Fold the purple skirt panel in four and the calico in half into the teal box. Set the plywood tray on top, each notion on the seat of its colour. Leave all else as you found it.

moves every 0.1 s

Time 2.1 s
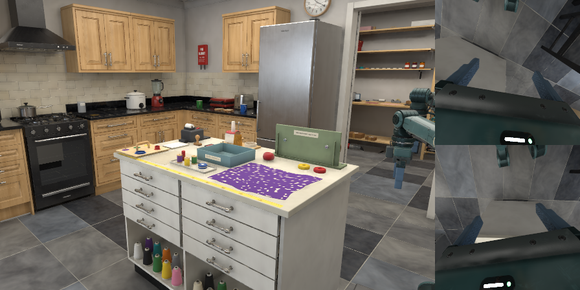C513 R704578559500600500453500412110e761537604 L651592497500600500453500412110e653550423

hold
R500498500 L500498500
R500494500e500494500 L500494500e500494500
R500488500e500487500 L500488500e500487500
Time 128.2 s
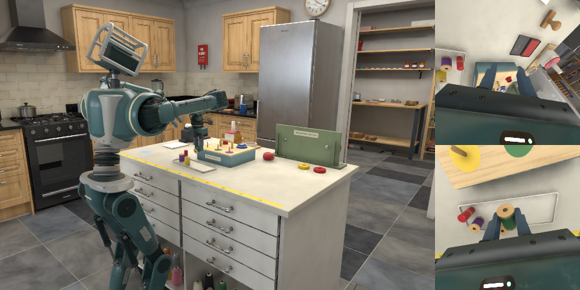C513 R474604665506600507572500431029e499531596 L440580725553583519546454576041e338518713

R509483505514500487500
R510483505514500487500
R511485506514500487500
R512486507514500486500
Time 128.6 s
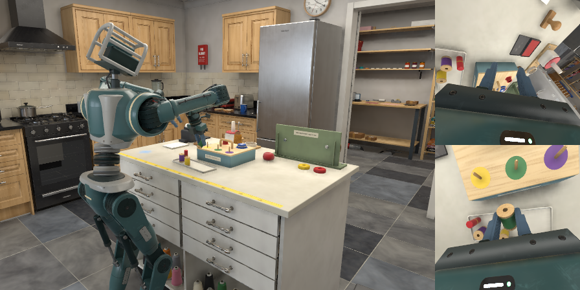C513 R478598668525593527572501431029e500525592 L440580725553583519546454576041e338518713

R514490508514499486500
R516492509514499486500
R518494510514500487500
R519495511514500487500e501501498
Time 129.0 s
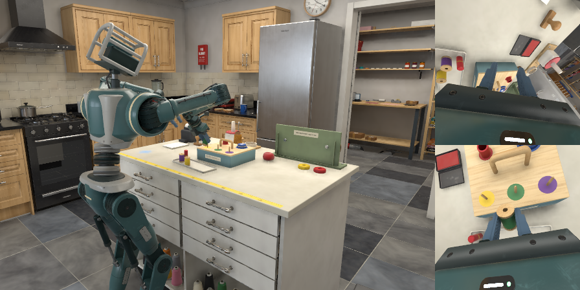C513 R485594672542579545572500431029e501524590 L440580725553583519546454576041e338518713

R519495511514499487500
R519495511514499486500
R519495510514500486500
R519495510515500486500
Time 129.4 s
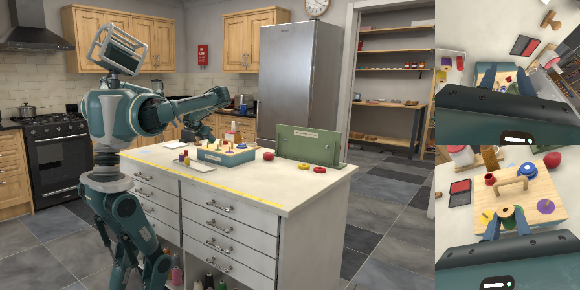C513 R493592676556559559573500431029e501527589 L440580725553583519546454576041e338518713

R518494510515499487500
R516495510514499487500e500507504
R509498509511499490500e487479520
R509496506508499492500e472455533
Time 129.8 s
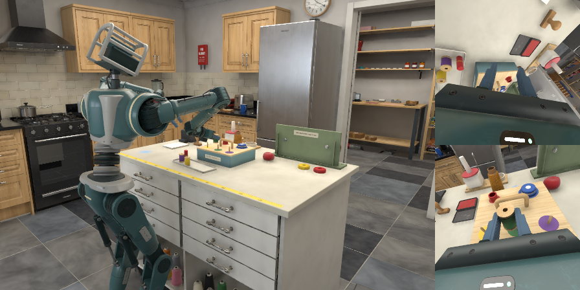C513 R498591679562539568574501432029e500528592 L440580725553583519546454576041e338518713

R509494502e476461523
R506496500501501499500e489483509
hold
hold
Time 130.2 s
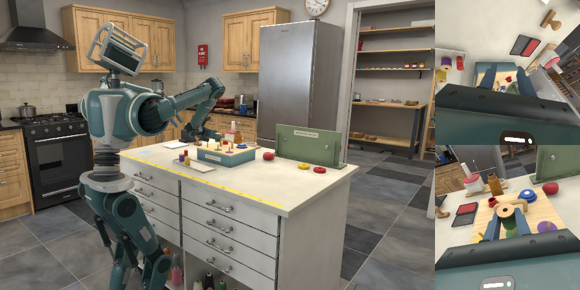C513 R501590680564534569573500432029e494518599 L440580725553583519546454576041e338518713

R501504499e495495505
R503506498501500501500e489490510
R502508498e488491512
R501510499500501501500e490497512
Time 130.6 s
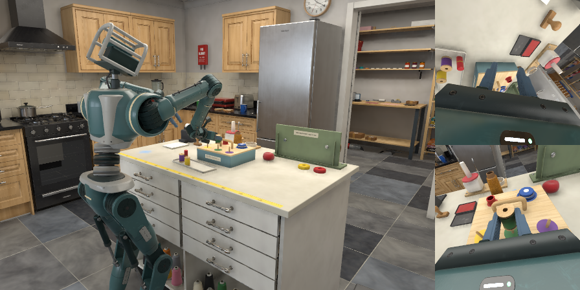C513 R501593679564534569573501432029e491515602 L440580725553583519546454576041e338518713

R500511501e494503510
R499512501
R499508501
R499503500499500500500
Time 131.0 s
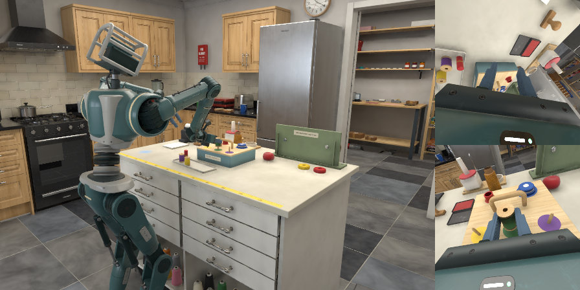C513 R501597680564535568572501431029e489517605 L440580725553583519546454576041e338518713

hold
hold
hold
hold
R501506499501504500500e503510502
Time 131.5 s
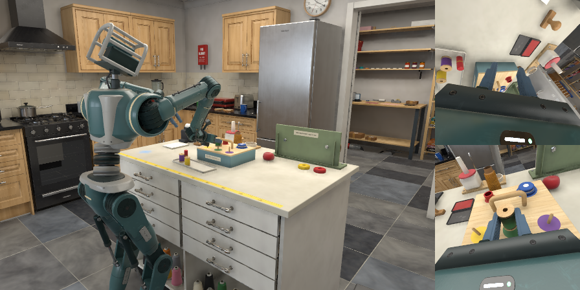C513 R501597680565535568572501431029e489517605 L440580725553583519546454576041e338518713

R501510499502509500500e506522504
R501513498501511500500e506528505
R501512498500511500500e504526505
R501509499500507500500e502519504
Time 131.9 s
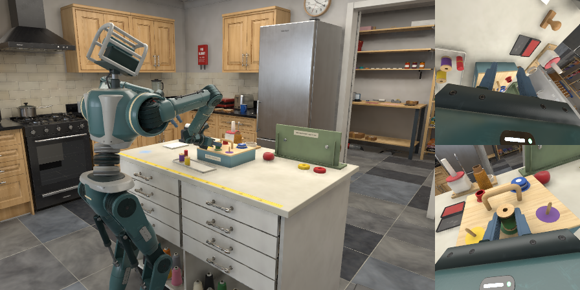C513 R502601679573535559562502422029e491527607 L440580725553583519546454576041e338518713

R500505500500503500517
R500503500
hold
hold
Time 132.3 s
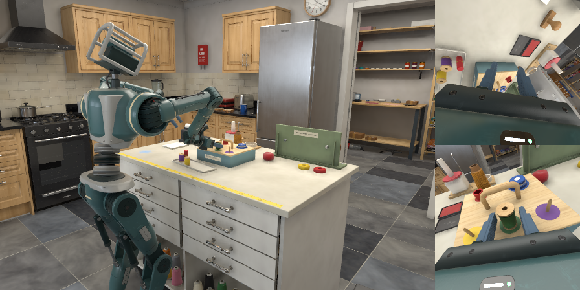C513 R502603679575535557560502420046e492529607 L440580725553583519546454576041e338518713

R499498499
R493491495497499503500
R484484491493498507500
R473483491490498511500
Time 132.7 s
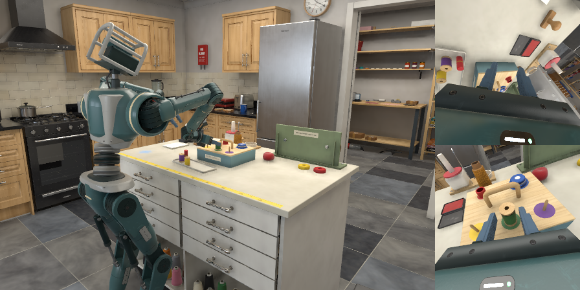C513 R497598677571543556562501421046e492524605 L440580725553583519546454576041e338518713

R463487494488497514500e494473494
R453492499485496516500
R446497502482495518500
R442503503481495520500
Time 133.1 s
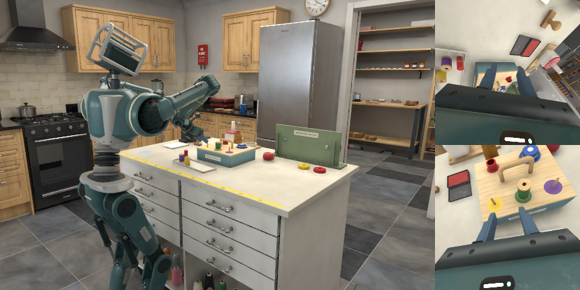C513 R477595676554570547567498425046e489515604 L440580725553583519546454576041e338518713

R442509503481495521500
R443518502481495520500e488508519
R446522502482496519500e488515521
R456520501486497516500e490517518
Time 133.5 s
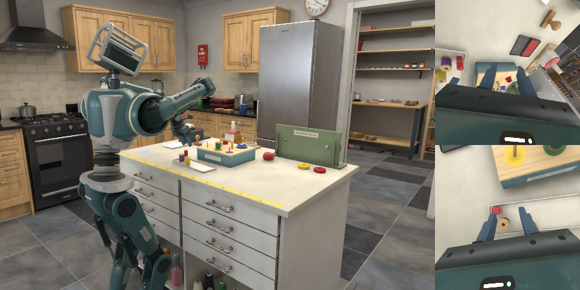C513 R454602677529592528572499430046e484518612 L440580725553583519546454576041e338518713

R469515501490497511500
R485508500495498506500
R495503500
hold
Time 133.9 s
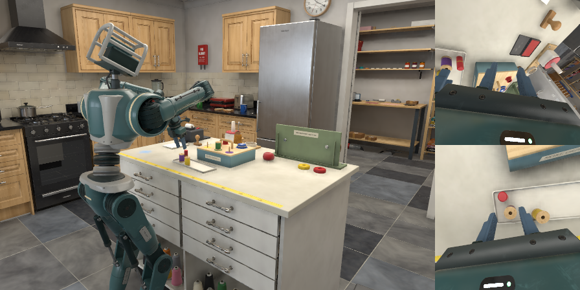C513 R448605677521595523573500432046e482522615 L440580725553583519546454576041e338518713

hold
hold
R501509499
R501518498
R500523498
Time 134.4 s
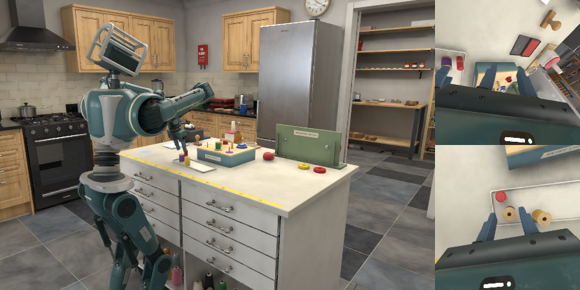C513 R448610677521595523573500432046e482524616 L440580725553583519546454576041e338518713

R500523499
R500523499
R500522498
R500515498
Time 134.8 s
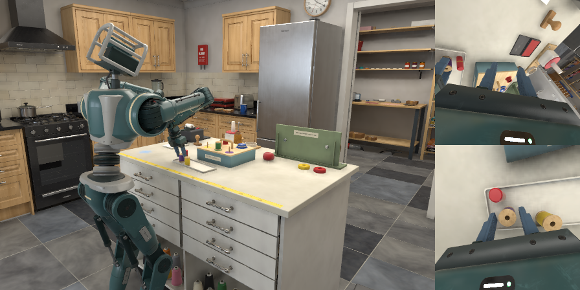C513 R448619676521595523573500432046e482530618 L440580725553583519546454576041e338518713

R500508500
hold
hold
hold
R500500500500500500479
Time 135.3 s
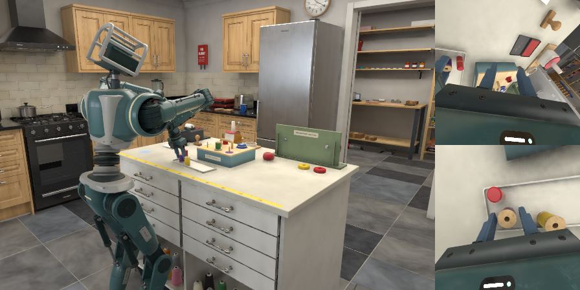C513 R448621677521595523573500432046e482531618 L440580725553583519546454576041e338518713

hold
hold
hold
hold
hold
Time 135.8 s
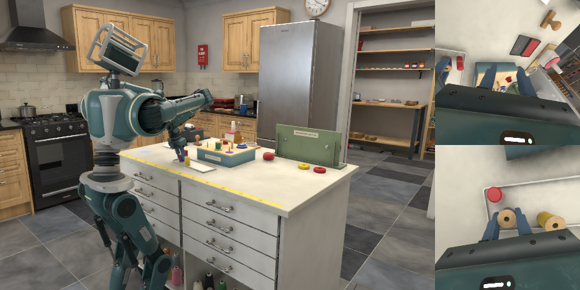C513 R448621677521595523573500432031e482531618 L440580725553583519546454576041e338518713

R500495500500500500491
R500485500
R501474500
R502465499e502477492
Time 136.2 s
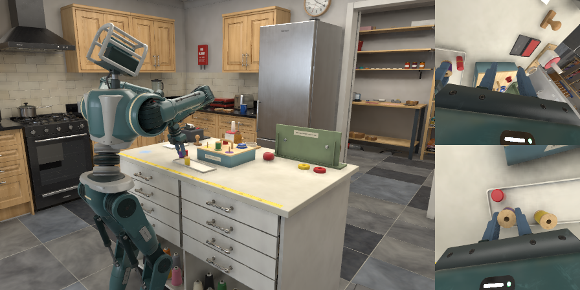C513 R448613676521595523573500432030e483528617 L440580725553583519546454576041e338518713

R508462499
R516464498
R528471495
R540476493
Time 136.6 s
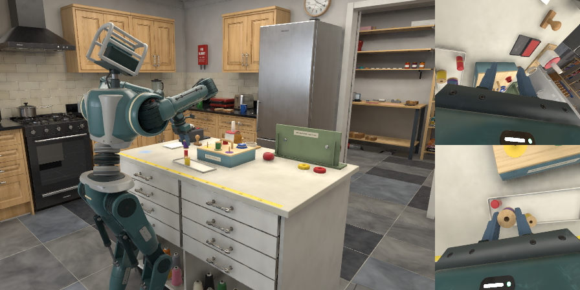C513 R457599675521595523573500432030e487519609 L440580725553583519546454576041e338518713

R548480492
R553482491
R555483490499501499500
R556483490
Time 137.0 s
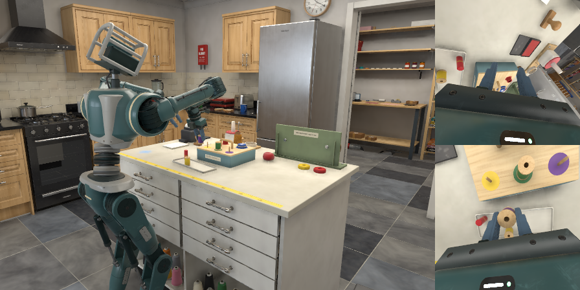C513 R476592672521595523573500432030e496517595 L440580725553583519546454576041e338518713

R556485490e513498470
R557487490e511499472
R556494490
R555504490
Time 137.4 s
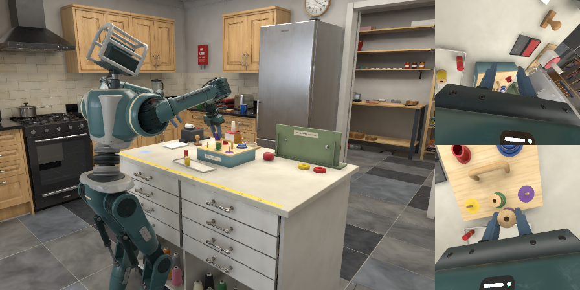C513 R502587667521595522573500432030e501517584 L440580725553583519546454576041e338518713

R549511491
R537511493
R522507496
R509503498
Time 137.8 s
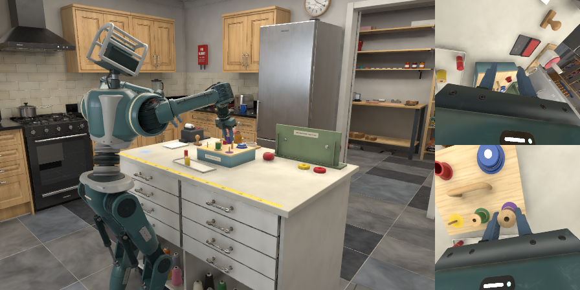C513 R516591664521595523573500432030e504522579 L440580725553583519546454576041e338518713

hold
hold
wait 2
R499503500
R498506500
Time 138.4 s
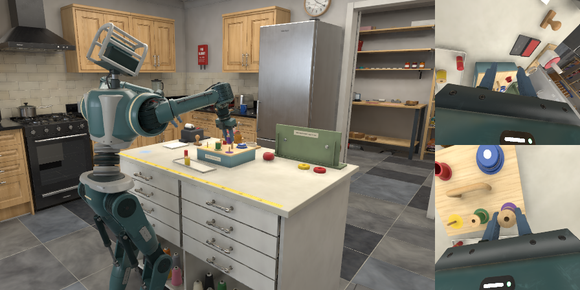C513 R515592664521595523573500432030e504523579 L440580725553583519546454576041e338518713

R498510500
R499511500
R500512500
R500512500
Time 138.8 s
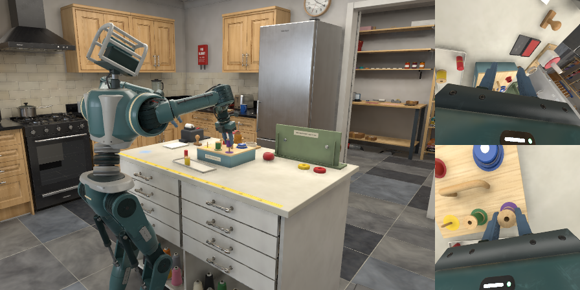C513 R515597664521595523573500432030e504525580 L440580725553583519546454576041e338518713

R500508500
R500503500
hold
hold
R500509500
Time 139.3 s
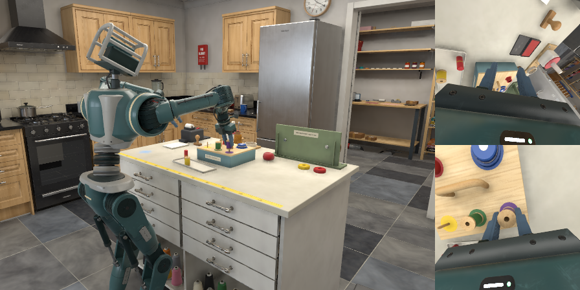C513 R515598664521595523573500432030e504526580 L440580725553583519546454576041e338518713

R500518500
R500517500
R500508500500500500515
hold
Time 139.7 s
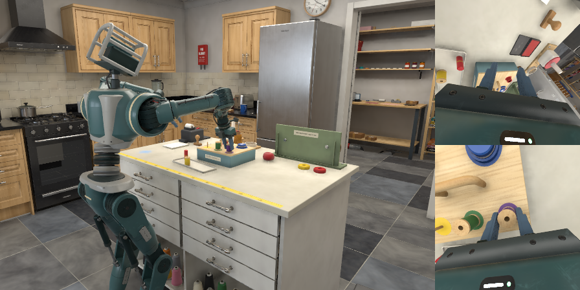C513 R515604664521595523573500432038e504528581 L440580725553583519546454576041e338518713

R500502500
hold
R500499500
R500491500
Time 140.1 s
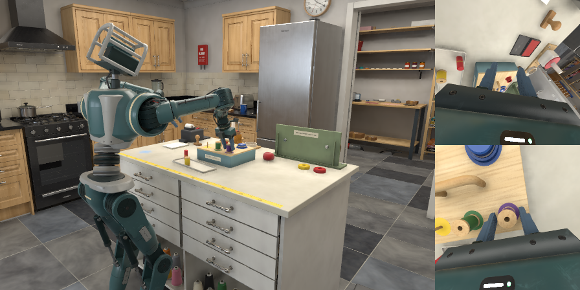C513 R515604664521595522573500432045e504528581 L440580725553583519546454576041e338518713

R500482500
R497473500e498486496
R491470499e497483496
R477478498e496483498
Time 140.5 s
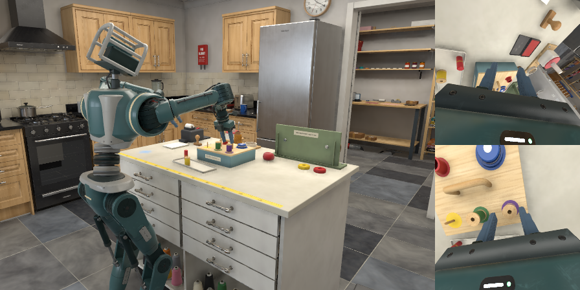C513 R513593664521595523573500432045e504523580 L440580725553583519546454576041e338518713

R463490497
R454502496
R451509496
R449516495
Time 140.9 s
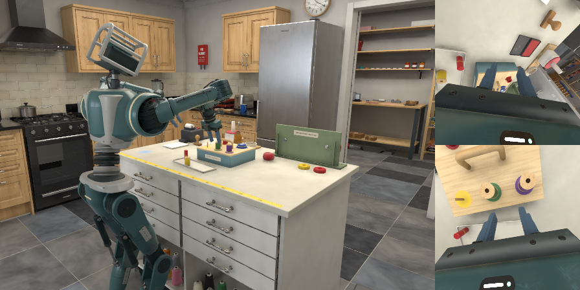C513 R493594662522595522573499432045e502519581 L440580725553583519546454576041e338518713

R449519495
R450520495
R450520496e491501524
R450520496501499501500e489501526
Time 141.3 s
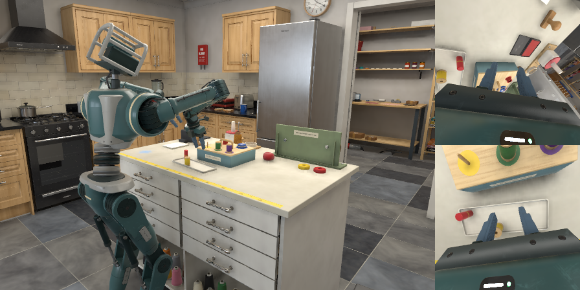C513 R473602660522595522573499432045e499520590 L440580725553583519546454576041e338518713

R452519495
R461515496
R473511497
R487506499
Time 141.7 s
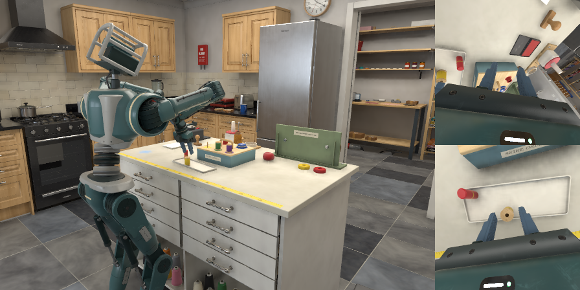C513 R459608659521595523573500432045e495522600 L440580725553583519546454576041e338518713

R496502499
hold
hold
hold
hold
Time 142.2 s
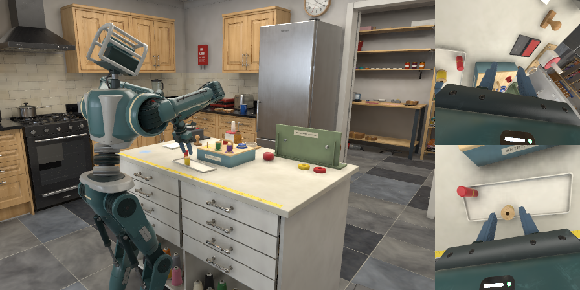C513 R458608659521595523573500432045e494522600 L440580725553583519546454576041e338518713

R500511501
R499522501
R499528500
R499526500
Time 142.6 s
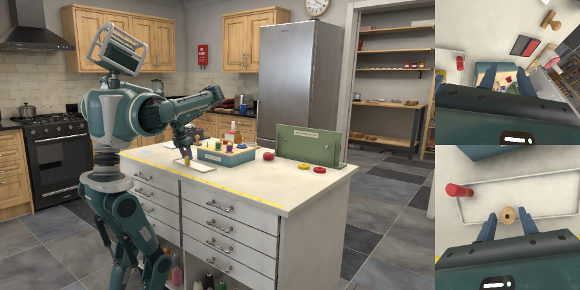C513 R458617659521595523573500432045e494527603 L440580725553583519546454576041e338518713

R500518500
R500509500
hold
hold
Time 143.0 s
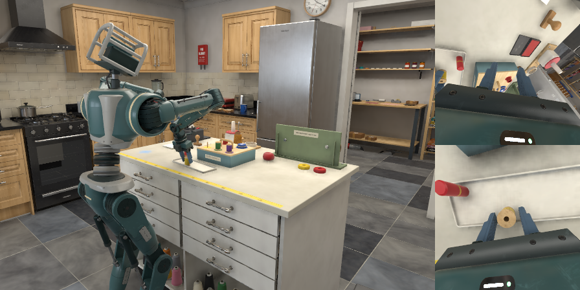C513 R458621659521595523573500432045e494530604 L440580725553583519546454576041e338518713

hold
R500500500500500500479
hold
hold
hold
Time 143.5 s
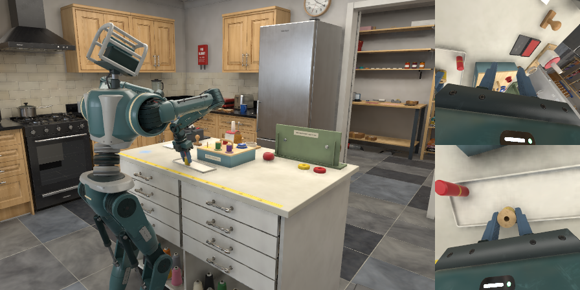C513 R458621659521595523573500432031e494530604 L440580725553583519546454576041e338518713

hold
hold
R501492501e498492500
R502478503500500500490
R508468511
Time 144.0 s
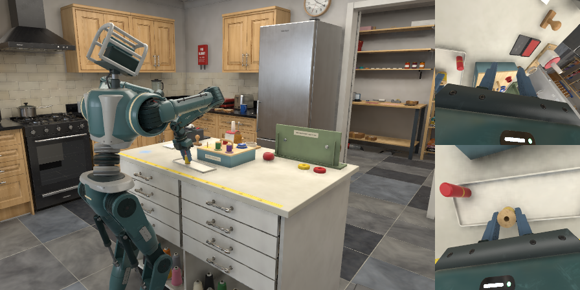C513 R458617660521595523573500432031e494527603 L440580725553583519546454576041e338518713

R517469522
R524473531
R527475535
R527475536
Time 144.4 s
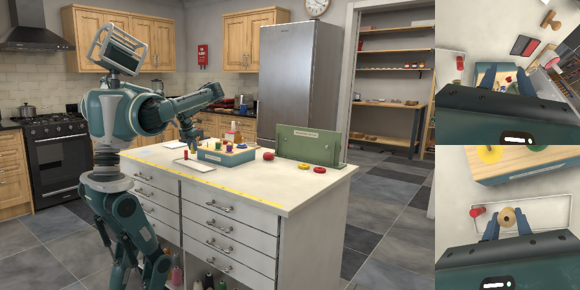C513 R467605671521595523573500432031e494523602 L440580725553583519546454576041e338518713

R528476536
R528478537500501499500
R529480538
R525483534e488500515
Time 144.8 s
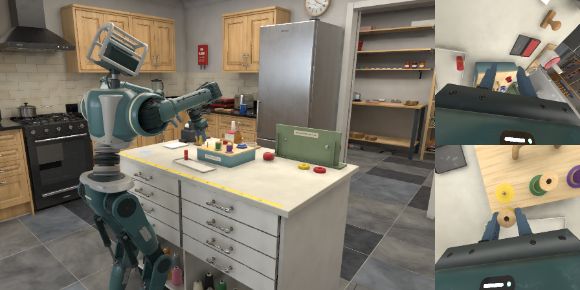C513 R478595686521595522573500431031e491523606 L440580725553583519546454576041e338518713

R520486525e491502512
R512491515e494501507
R505497506
R502499502
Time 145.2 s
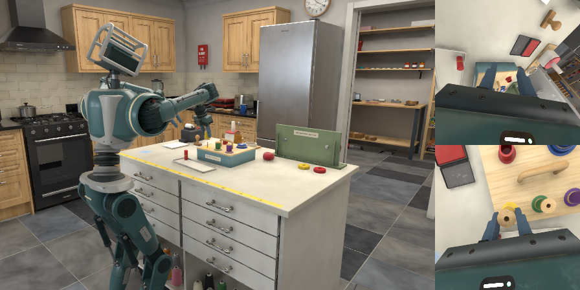C513 R484591694521595523573500432031e488524610 L440580725553583519546454576041e338518713

hold
hold
R500503499
R500506498
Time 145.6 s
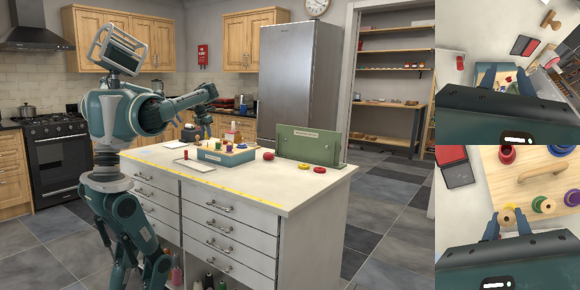C513 R484591694521595523573500432031e488524610 L440580725553583519546454576041e338518713

R500509498
R500511499
R500513500
R500513500
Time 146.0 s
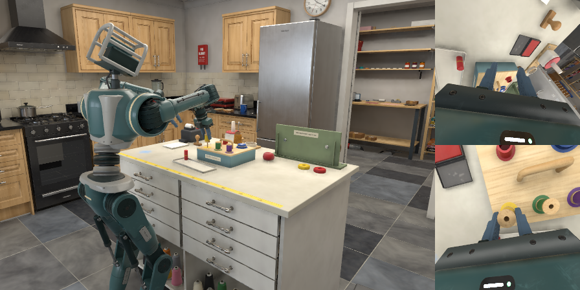C513 R484596693521595523573500431031e488526610 L440580725553583519546454576041e338518713

R500508500
R500503500
hold
hold
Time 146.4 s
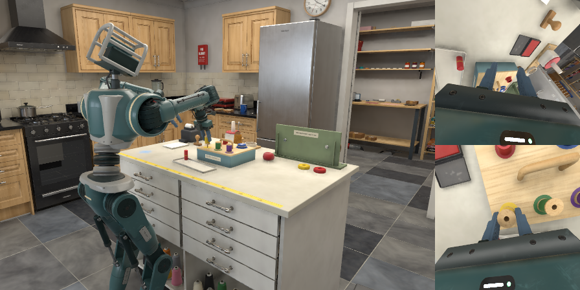C513 R484598693521595523573500431031e489527610 L440580725553583519546454576041e338518713

R500509500
R500517500
R500516500
R500508500500499500515
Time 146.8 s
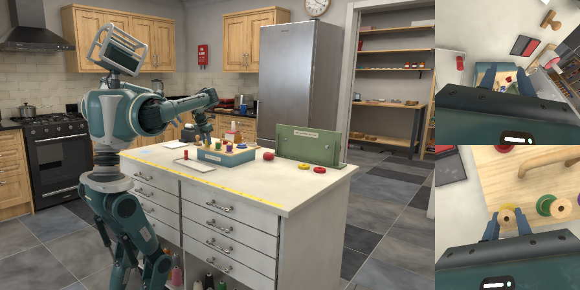C513 R484603693521595523573500432031e489530611 L440580725553583519546454576041e338518713

R500503500
hold
hold
R500498500
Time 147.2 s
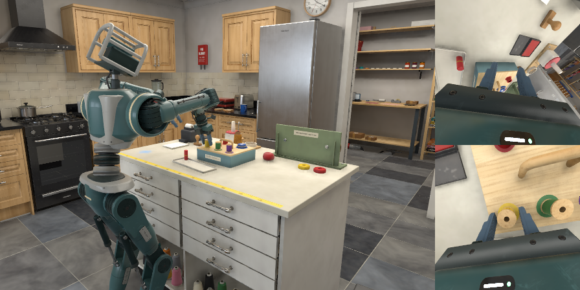C513 R484604693521595523573500432046e489530611 L440580725553583519546454576041e338518713

R500491500
R499482500
R497474499
R492471498501501499490
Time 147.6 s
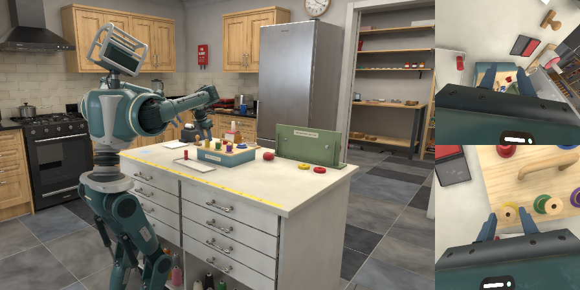C513 R484596693521595523573500432046e489527610 L440580725553583519546454576041e338518713

R480478496503501497500
R467490493505500496500
R460504491506499495500
R458515491506500495500
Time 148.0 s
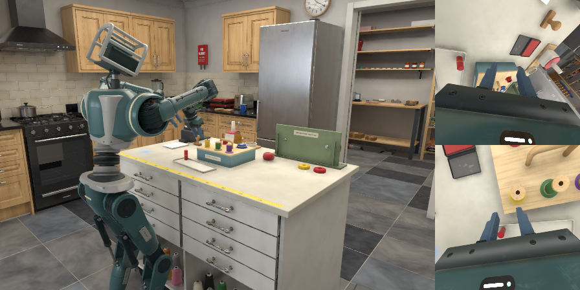C513 R470593690527591530573500432036e487520610 L440580725553583519546454576041e338518713

R459524491506500495500
R462528491505500495500e483502518
R470525493504500496500
R479517495503500497500
